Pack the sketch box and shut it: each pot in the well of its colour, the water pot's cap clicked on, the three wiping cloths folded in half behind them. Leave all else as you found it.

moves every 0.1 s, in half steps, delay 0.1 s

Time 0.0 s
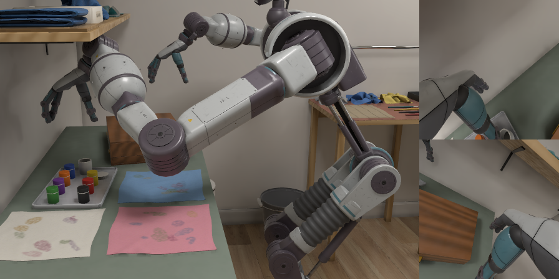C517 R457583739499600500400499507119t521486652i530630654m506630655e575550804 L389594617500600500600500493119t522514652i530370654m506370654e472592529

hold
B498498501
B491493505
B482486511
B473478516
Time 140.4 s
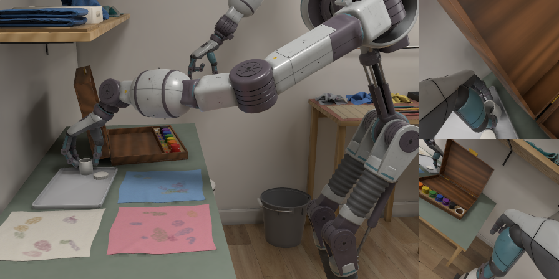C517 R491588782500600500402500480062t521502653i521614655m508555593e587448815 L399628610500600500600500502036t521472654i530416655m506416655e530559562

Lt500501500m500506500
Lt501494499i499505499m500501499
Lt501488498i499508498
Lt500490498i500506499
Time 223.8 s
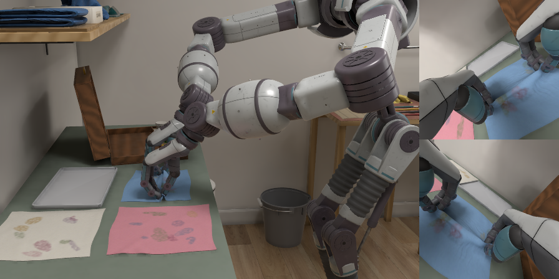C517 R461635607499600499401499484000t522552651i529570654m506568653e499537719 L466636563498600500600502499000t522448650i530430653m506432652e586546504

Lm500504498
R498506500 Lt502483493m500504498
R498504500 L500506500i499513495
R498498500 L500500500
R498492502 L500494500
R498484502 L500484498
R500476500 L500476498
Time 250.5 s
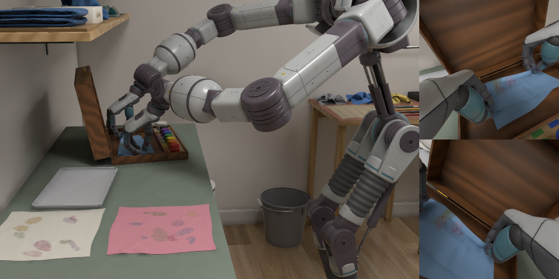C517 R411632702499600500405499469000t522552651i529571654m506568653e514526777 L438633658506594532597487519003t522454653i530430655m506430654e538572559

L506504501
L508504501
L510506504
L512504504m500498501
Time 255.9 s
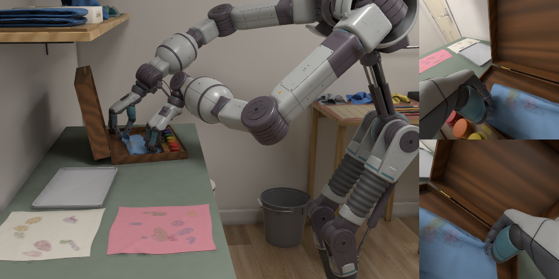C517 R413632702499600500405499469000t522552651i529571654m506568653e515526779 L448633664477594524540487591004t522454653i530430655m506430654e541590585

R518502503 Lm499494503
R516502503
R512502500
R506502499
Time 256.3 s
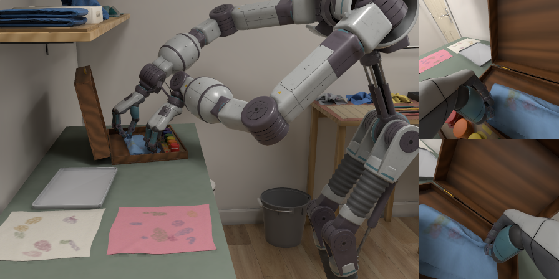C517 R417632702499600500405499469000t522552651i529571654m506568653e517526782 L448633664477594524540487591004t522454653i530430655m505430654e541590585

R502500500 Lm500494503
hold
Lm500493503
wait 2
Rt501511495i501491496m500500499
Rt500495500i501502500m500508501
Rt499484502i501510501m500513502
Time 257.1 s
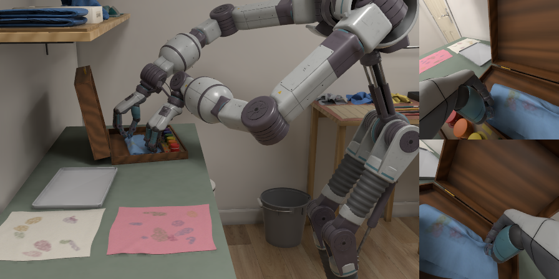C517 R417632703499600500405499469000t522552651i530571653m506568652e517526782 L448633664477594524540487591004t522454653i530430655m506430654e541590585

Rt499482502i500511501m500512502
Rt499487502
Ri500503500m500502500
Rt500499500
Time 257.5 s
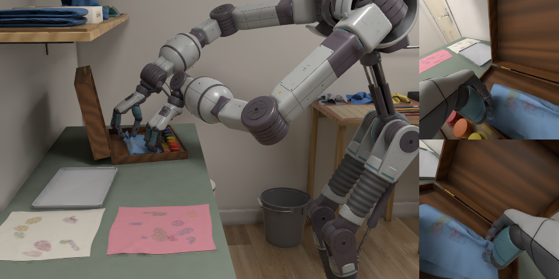C517 R417632703499600500405499469026t521535653i530581654m506581654e517526782 L448633664477594524540487591004t522454653i530430655m506430654e541590585

hold
Lm499493503
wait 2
R498498500 L500502500
R498494500 L500498498
R496484497 L498492498
R494476497 L498484498
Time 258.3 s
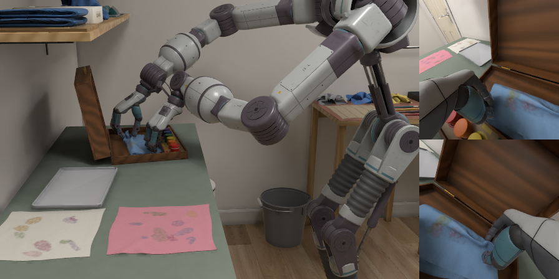C517 R417631703499600500405499469026t521535653i530581654m506581654e517525782 L448633664477594524540487591005t522454653i530430655m505427656e541590585

R492466497e498476500 L500472500m500498501
R494462497m500501500e498474502 L500466498t500502500i500498500m501502498
R499462496e499476504 L501466492498508500500m501504497
R505474497500502498500t500498500i500502500m500502500 L504474487494518499500t500502500
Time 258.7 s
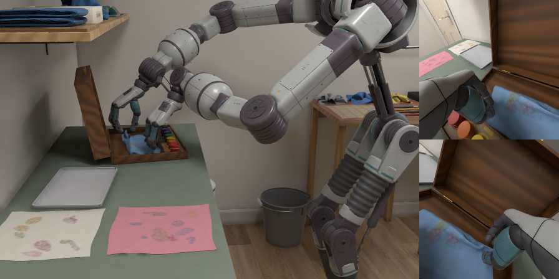C517 R415624702499600500405499469027t521535653i530581654m506582654e517521783 L448627663477594524541487590008t522455653i530429654m506425656e540588584

R505474495500504500500 L503474484490528498500t500503500i500497500m500500499e491472458
R507480493500506500500t500498500i500502500m500502500 L503478482488534496500i500498500e491468454
R511486494 L504484478488536496500t500504500i500496500m500496500e494470450
R511486496500504500500t500498500i500502500m500502500 L505484481490536496500t500502500i500498500m500498500e498474451
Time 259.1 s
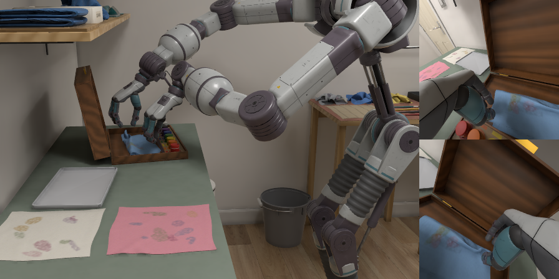C517 R417619701499600500404499472031t521533653i530583654m506584654e517519784 L449622660483596521558493581011t521458653i530426654m506426654e538582575

R513484494500504500500 L506482479490534496500t500505500i500495500m500496500e500474451
R513484492500504498500t500498500i500502500 L506480479490534496500t500502500i500498500m500499500e500472453
R513484494500504498500t500498500m500502500 L506482479488536498500t500505500i500496500m500496500e500470453
R513486494500504500500i500502500 L506484479488536496500t500502500i500499500m500498500e502470454
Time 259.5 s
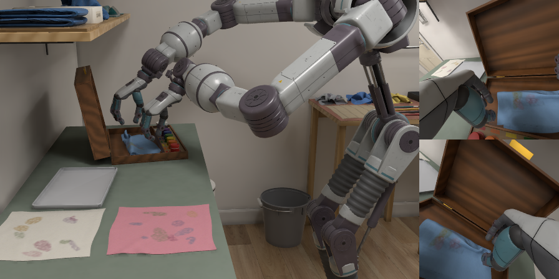C517 R419616700500600500403500475034t521531653i530585654m506585654e518517785 L451619656490598517576497565019t521462653i530422654m506422654e538576565

R513484494500506500500t500498500i500502500m500502500 L504482478488536496500t500505500i500496500m500495500e501470456
R513484494 L505484481490536496500t500501500i500498500m500498500e503470458
R513486494500504498500t500497500i500502500m500502500 L506484479490534496500t500504500i500495500m500496500e505470458
R513484494500504500500 L506482479490534496500t500502500i500498500m500499500e505468458
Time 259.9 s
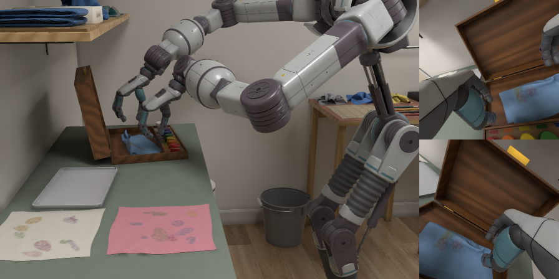C517 R422613698500600500402499478038t521529653i530587654m506587654e519516786 L452615651495599510590500543027t521466653i530419654m506418654e539570557

R513484492500506500500i500502500m500502500 L505484481490534496500t500505500i500495500m500495500
R511486496t501498500m500502500 L505484481490534498500t500502500i500499500m500498500
R509488493500504498500i500502500 L505486483490530498500t500504500i500496500m500496500
R509492495 L503490484492522497500t501502500i500499500m500499500
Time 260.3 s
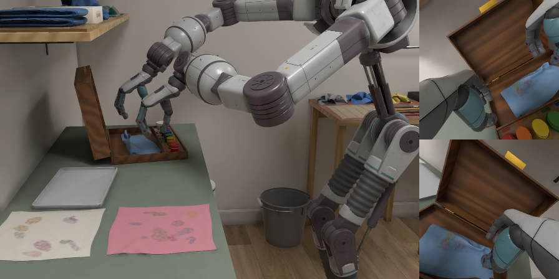C517 R425609697499600500402499481043t521526653i530590654m506590654e520515787 L453612647498600503598501521034t521469653i530415654m506414654e540564550

R507494497 L501494492496516497500t501505500i500495500m500495500
R502496498500502500500 L501496494498510498500
R502498500
L500498500
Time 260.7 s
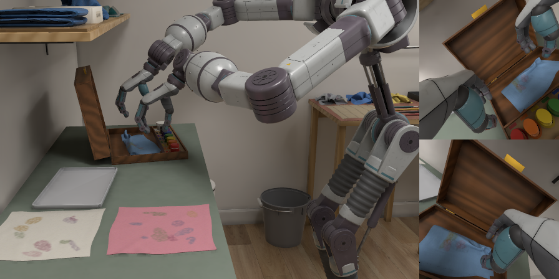C517 R426608697500600500401500483044t522526653i530591654m506590654e520515787 L454611645500600500599500511043t522474653i530410654m506410654e540563547

hold
hold
R500504500t500501500i500499500m500499500
R499510504500498500500m500498500
R501518508t500503500i500496500m500497500
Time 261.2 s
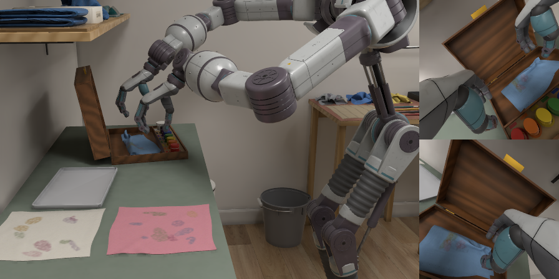C517 R426608697500600500401500483044t522526653i530590654m506590654e520515787 L454610645500600501599500511044t522474653i530409654m506409654e540563547

R502522512500496500500t500505500i500497500m500499500
R502524514500496500500t499500500i499500500m500499500
R500526514500496500500t500502500i500498500m500496500
R500528514500496500500t500503500i500496500m500495500e504508503
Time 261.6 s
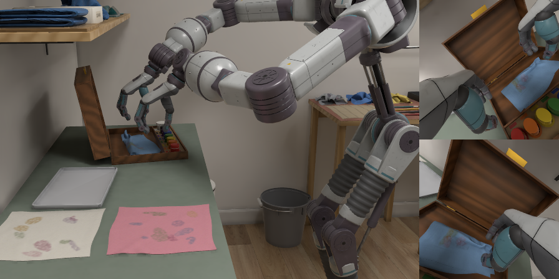C517 R426613699500600500402500480039t521529653i530588654m506588654e521517788 L454610645500600501599500511044t522474653i530409654m506409654e540563547

R502528514500496500500t500505500i500494500m500494500e502506502
R502526514500496500500t500508500i500492500m500495500
R502530514500496500500t500509500i500495500m500495500
R500528514t500503500i500495500m500495500
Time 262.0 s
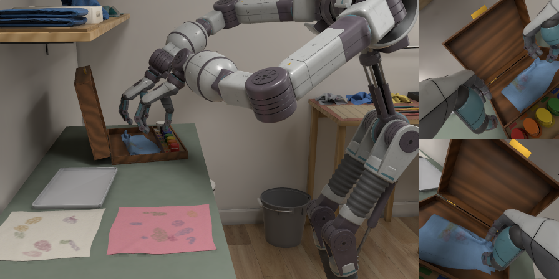C517 R426619702501600500403501477025t522535653i530580655m506581654e521519789 L454611645500600501599500511044t522474653i530409654m506409654e540563547

R498530510500498502500t500503500i500495500m500495500
R499536506500498500500t500503500m500496500
R497538504t500506499i500497499m500498499
R496538501t499500500i500499500m500499500e494514489
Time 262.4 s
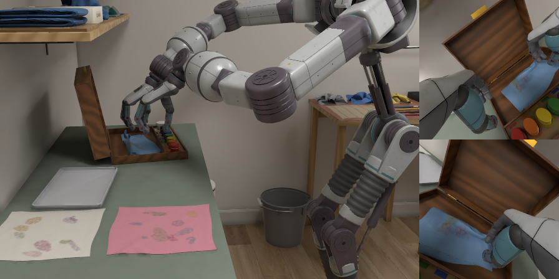C517 R426625704500600500403500476014t522540653i530575654m506575655e521523789 L454611645500600501599500511044t522474653i530409654m506409654e540563547

R494536501t499500500
R488524498t501507498i500495499m500497499
R481512495t500500501i500499500m500499500
R477504494t500502500i500498500m500499500
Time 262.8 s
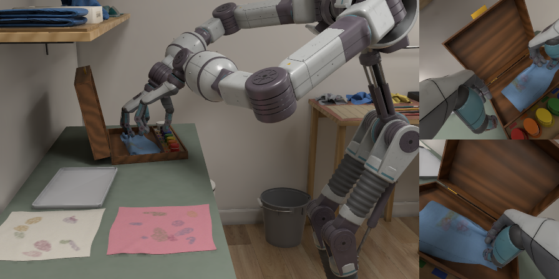C517 R424631704500600500403500476008t522545652i530572654m506573654e519525786 L454611645500600501599500511044t522474653i530409654m506409654e540563547

R476502496t499496501i500503501m500501501
R476502496m500501500
R476500496m500501500
R476500496
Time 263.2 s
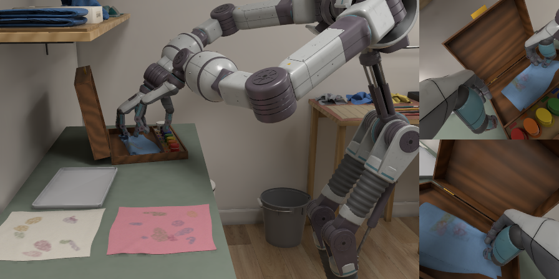C517 R419632703500600500403500476012t521542653i530574655m506574654e517526782 L454611645500600501599500511044t522474653i530409654m506409654e540563547

R477500494e487498482
R477500494e487496480
R477500494e489498482
R476500496e491500482
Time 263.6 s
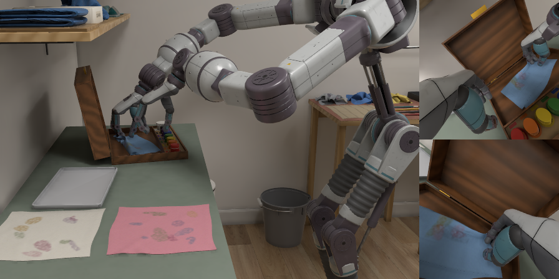C517 R414632702501600500403501476013t521541653i530574655m506574654e515525778 L454611645500600501599500511044t522474653i530409654m506409654e540562547

R479500494
R483482495
R490468498
R502458498
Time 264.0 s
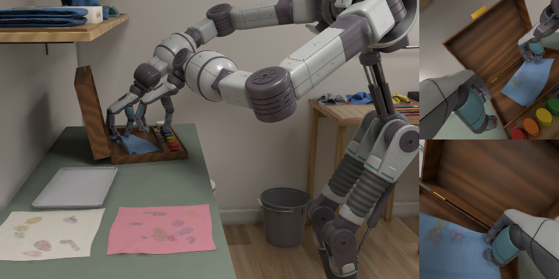C517 R410630701500600500403501476013t521541653i530574655m506574654e513524776 L454611645500600501599500511044t522474653i530409654m506409654e540562547

R509452497t500498500i500502500m500502500
R517456497500502500500i500503500m500503500e507472517
R523460494500504500500i500501500m500502500
R530464491500504500500t500496500i500504500m500504500
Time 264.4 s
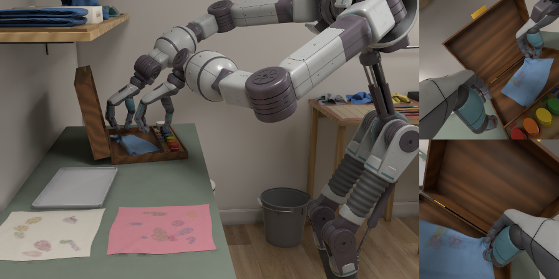C517 R413621700500600500403500477017t521540653i530577655m506576654e515519780 L454611645500600501599500511044t522474653i530409654m506409654e540562547

R534466489500504500500t501498500i500501500m500502500
R536468490500504500500t501495500i500505500m500504500
R536468492500504500500t500499500i500501500m500501500
R534468491500504498500t500496500i500505500m500504500
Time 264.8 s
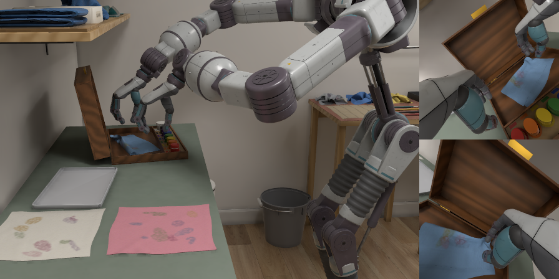C517 R420614698499600500402499480024t522536653i530580655m506580654e518516785 L454611645500600501599500511044t522474653i530409654m506409654e540562547

R532470489500504498500t500499500i500501500m500502500e506480511
R524478492t500495500i500505500m500505500
R515488496t500494500i500506500m500506500
R506494499t500494500
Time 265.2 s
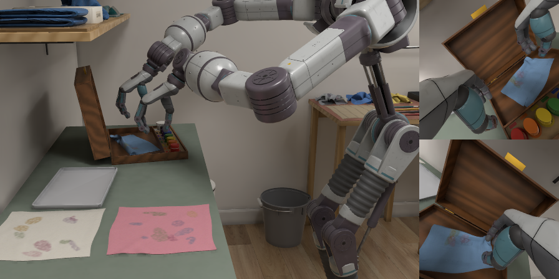C517 R425609697500600500402500482031t521532653i530584655m506584654e519514787 L454611645500600501599500511044t522474653i530409654m506409654e540563547

L500500500
hold
hold
R498504502t500501500i500499500
R493510505t500502500i500498500m500498500
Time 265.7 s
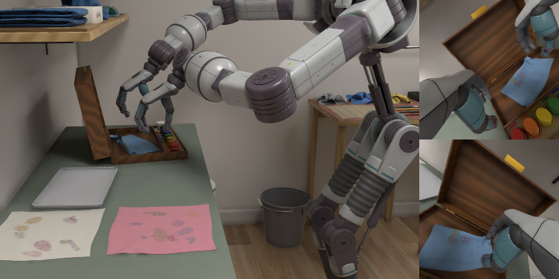C517 R426608697500600500402500482040t521528653i530588655m506588654e519514787 L454611645500600501599500511044t522474653i530409654m506409654e540563547

R486518512t500501500i500499500m501500500
R477526516500498500500t501506499i500496499m500498499
R472530520500496500500t500501500i500498500m500499500
R472532520500496500500t500503500i500495500m500495500
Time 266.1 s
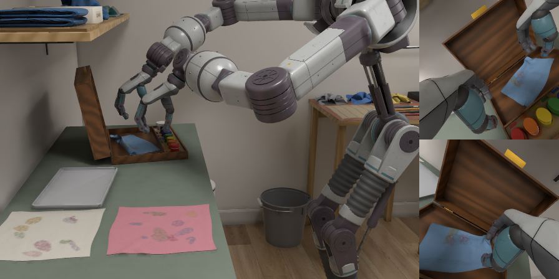C517 R423612699500600500402500481034t522531653i530585654m506587654e519516786 L454611645500600501599500511044t522474653i530409654m506409654e540563547

R472530522500496500500t500502501m500493501
R474532520500496502500t500505500i500495500m500495500e493510491
R477532518500496502500t500507500i500495500m500495500
R479532515500496500500t500504500i500495500m500495500
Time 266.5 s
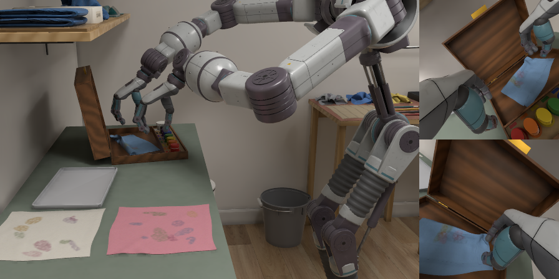C517 R417619703500600500402500478025t522535653i530580655m506580654e517518784 L454611645500600501599500511044t522474653i530409654m506409654e540563547

R484534512t500503500i500495500m500495500
R489534508t500504500m500496500
R495536505t500505499i500497499m500499499
R498532502t501512496i500492497m500496498
